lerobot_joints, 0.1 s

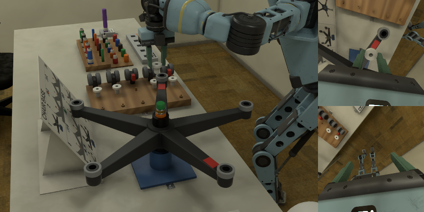R joints 139 35 -74 102 -61 114 -104, 402 -159 454, 0 0 -100, 0 -100 0, 110. L joints 117 68 -86 95 92 -98 -32, 490 441 235, 0 0 -100, -85 -52 1, 36. Torso joints 435. Base. Camera 181 1631 803, 21 -83 -52, -97 -24 0
{"right_j1.pos": 139.3, "right_j2.pos": 34.9, "right_j3.pos": -73.5, "right_j4.pos": 101.7, "right_j5.pos": -60.5, "right_j6.pos": 114.3, "right_j7.pos": -103.6, "right_grip.pos": 100, "left_j1.pos": 117.4, "left_j2.pos": 68.4, "left_j3.pos": -86.0, "left_j4.pos": 94.6, "left_j5.pos": 92.4, "left_j6.pos": -97.7, "left_j7.pos": -32.3, "left_grip.pos": 33, "t1.pos": 434.6, "forward.pos": 0.0, "left.pos": 0.0, "turn_left.pos": 0.0}

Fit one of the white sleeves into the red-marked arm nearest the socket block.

{"right_j1.pos": 139.3, "right_j2.pos": 34.9, "right_j3.pos": -73.5, "right_j4.pos": 101.7, "right_j5.pos": -60.5, "right_j6.pos": 114.3, "right_j7.pos": -103.6, "right_grip.pos": 100, "left_j1.pos": 117.2, "left_j2.pos": 75.6, "left_j3.pos": -84.6, "left_j4.pos": 96.4, "left_j5.pos": 92.2, "left_j6.pos": -99.2, "left_j7.pos": -37.7, "left_grip.pos": 27, "t1.pos": 434.5, "forward.pos": 0.1, "left.pos": 0.2, "turn_left.pos": 0.0}
